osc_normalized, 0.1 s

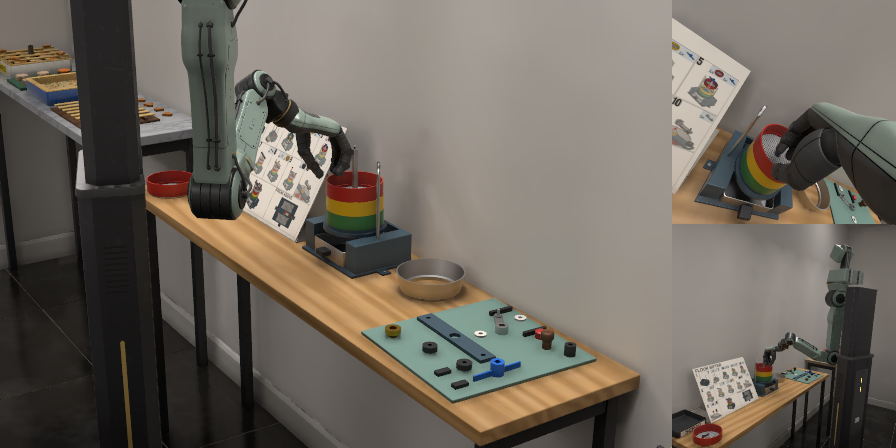R 353 335 219, 20 3 -98, 97 16 20, 17, tips 20 38 148, 27 74 150, 5 74 149, -16 75 145. Base. Camera -81 -2009 966, 18 92 -35, 98 -19 0

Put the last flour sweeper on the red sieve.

[-0.010, -0.045, 0.029, 0.000, 0.000, 0.000, 0.70, 0.000, 0.000, 0.000, 0.000, 0.000, 0.000, 0.000, 0.000, 0.000, 0.000, 0.000, 0.000, 0.000, 0.000, 0.000]
